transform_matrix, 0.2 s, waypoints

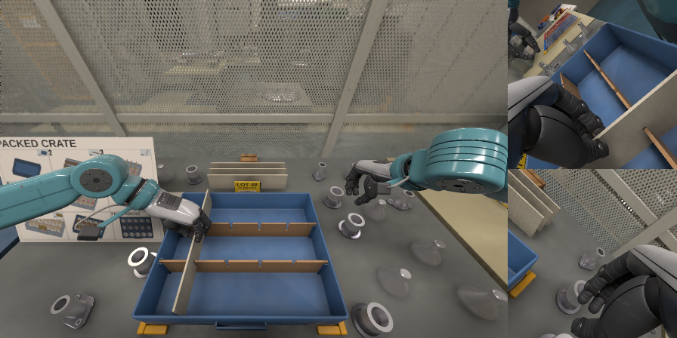R 438 -259 1015, 0 0 -100, 100 0 0, 16, tips 15 31 124, 24 62 125, 6 62 125. L 360 143 962, -2 -10 -99, 0 99 -10, 0, tips 14 -41 124, 23 -55 126, 5 -55 125. Base. Head 0 41. Camera 160 0 1351, 75 0 -66, 0 -100 0
right matrix: -0.001 1.000 -0.002 0.438 1.000 0.001 0.000 -0.259 0.000 -0.002 -1.000 1.015; gripper: 0.016; thumb: 0.015 0.031 0.124; index: 0.024 0.062 0.125; middle: 0.006 0.062 0.125
left matrix: -1.000 -0.001 -0.020 0.360 0.001 0.995 -0.103 0.143 0.020 -0.103 -0.994 0.962; gripper: 0.000; thumb: 0.014 -0.041 0.124; index: 0.023 -0.055 0.126; middle: 0.005 -0.055 0.125
base: 0.000 0.000 0.000
head: 0.001 0.722

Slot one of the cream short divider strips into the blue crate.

right matrix: -0.001 1.000 -0.002 0.438 1.000 0.001 0.000 -0.260 0.000 -0.002 -1.000 1.015
left matrix: -1.000 -0.001 -0.018 0.360 0.001 0.995 -0.103 0.143 0.018 -0.103 -0.995 0.939; thumb: 0.017 -0.060 0.116; index: 0.021 -0.043 0.121; middle: 0.005 -0.046 0.120
